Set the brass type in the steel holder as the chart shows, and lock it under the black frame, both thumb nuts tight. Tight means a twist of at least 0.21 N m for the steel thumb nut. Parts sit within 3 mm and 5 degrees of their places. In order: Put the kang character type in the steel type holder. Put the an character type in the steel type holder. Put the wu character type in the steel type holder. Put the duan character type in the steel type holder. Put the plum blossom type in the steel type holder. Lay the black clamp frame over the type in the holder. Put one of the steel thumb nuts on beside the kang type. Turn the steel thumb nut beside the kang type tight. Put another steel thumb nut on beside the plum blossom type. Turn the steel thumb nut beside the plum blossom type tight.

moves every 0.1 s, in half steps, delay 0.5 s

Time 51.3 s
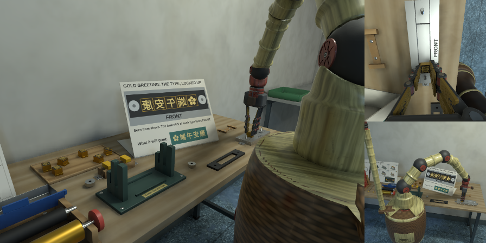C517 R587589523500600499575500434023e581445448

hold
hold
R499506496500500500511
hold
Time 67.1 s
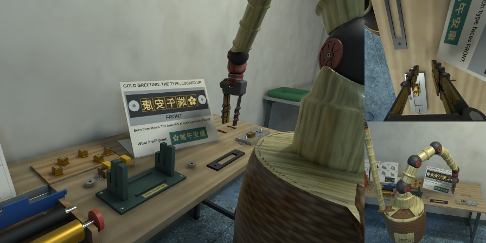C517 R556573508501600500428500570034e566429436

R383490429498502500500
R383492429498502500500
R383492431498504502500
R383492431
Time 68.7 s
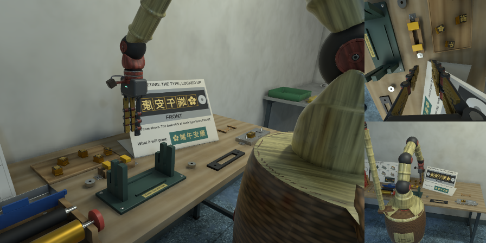C517 R457570457501600500435501576034e515425407

R492520518503502504500
hold
hold
hold
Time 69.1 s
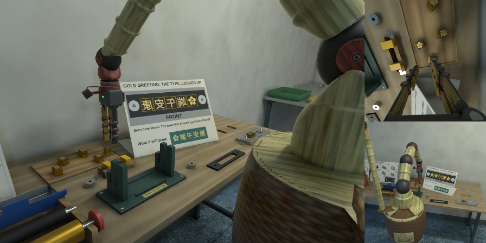C517 R438583465501600499439502579034e500446414

hold
R502498500
hold
R502496498
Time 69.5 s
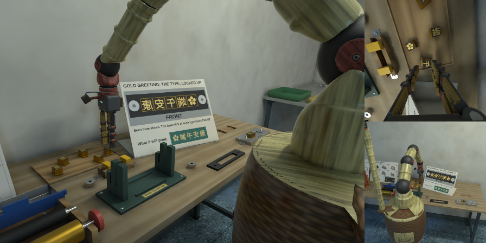C517 R436586467500600500440500580034e499449415

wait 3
R502502502500502500500
R501508504
R501516504500502500500
R500520502
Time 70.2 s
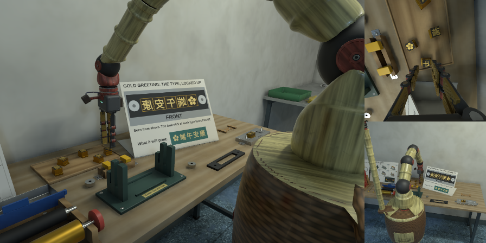C517 R436586467500600500440500580034e499449415

R504520499
R502514500
R502508500
R502504498
hold
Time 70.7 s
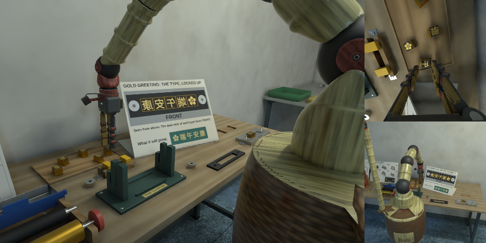C517 R436589468500600500441500581034e498452416

hold
R502496500500500500482
hold
hold
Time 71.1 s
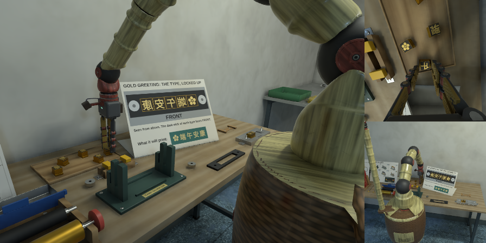C517 R436592468500600500441500581034e498453417

hold
R502496498
hold
hold
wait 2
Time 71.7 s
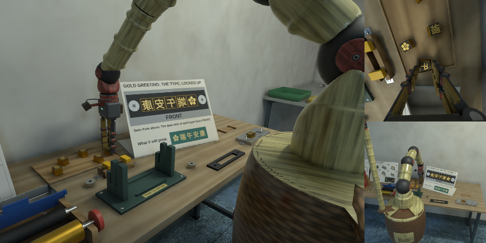C517 R436593468500600500441500581033e498454417

R502496498500500500490
hold
hold
R502496500
